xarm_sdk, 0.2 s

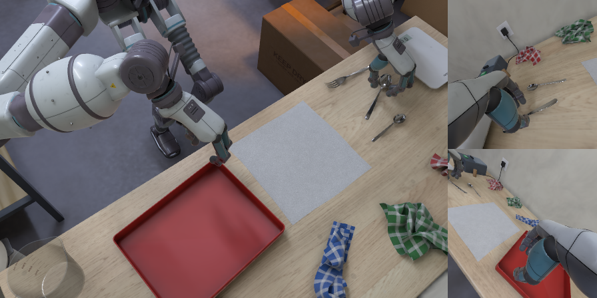R 669 -234 1006, 0 0 -100, 94 34 0, 44, tips 22 26 153, 30 90 155, 6 90 154. L 747 327 905, 0 0 -100, -91 -40 0, 28, tips 22 -35 153, 30 -83 154, 6 -84 154. Base. Camera 1069 -467 1790, -41 29 -87, 58 82 0
right.set_servo_cartesian([668.5, -234.3, 1005.8, 179.8, -0.1, 110.1])
right.set_gripper_position(314)
right.move_thumb(21.6, 25.7, 153.4)
right.move_index(29.7, 90.4, 154.7)
right.move_middle(6.0, 89.9, 154.4)
left.set_servo_cartesian([747.1, 327.3, 905.1, -179.8, -0.1, -66.2])
left.set_gripper_position(197)
left.move_thumb(21.5, -35.3, 152.8)
left.move_index(29.8, -82.9, 154.1)
left.move_middle(6.0, -83.6, 153.9)
base.move(0.0, 0.0, 0.0)

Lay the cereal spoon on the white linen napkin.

right.set_servo_cartesian([668.6, -234.2, 1005.8, 179.8, -0.1, 110.1])
right.set_gripper_position(316)
right.move_thumb(21.6, 26.0, 153.4)
right.move_index(29.7, 89.7, 154.8)
right.move_middle(6.0, 89.8, 154.5)
left.set_servo_cartesian([747.3, 327.8, 899.2, -179.8, 0.0, -66.2])
left.set_gripper_position(105)
left.move_thumb(22.5, -47.4, 150.2)
left.move_index(29.8, -76.0, 153.1)
left.move_middle(6.0, -80.2, 153.4)
